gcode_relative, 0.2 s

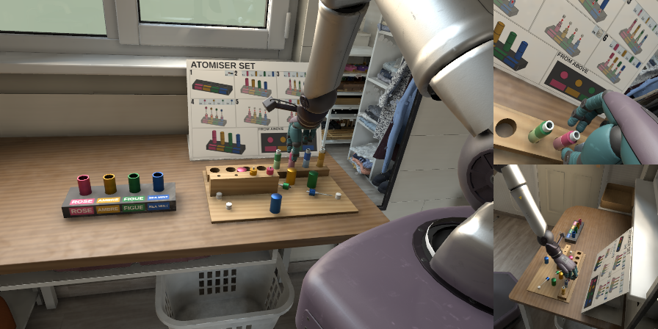R 625 -201 75, 5 -3 -100, 86 -50 6, 30, tips 14 25 124, 24 69 126, 6 69 125, -10 40 66, -22 39 59. Camera -31 339 479, 76 -45 -47, -48 -87 7

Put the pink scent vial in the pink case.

G91 G1 X0.0 Y0.0 Z0.0 A0.0 B0.0 C0.0 S16.2
M100 (thumb) 0.7 10.7 -0.1
M100 (index) 0.1 -12.7 0.0
M100 (middle) 0.0 -12.1 0.0
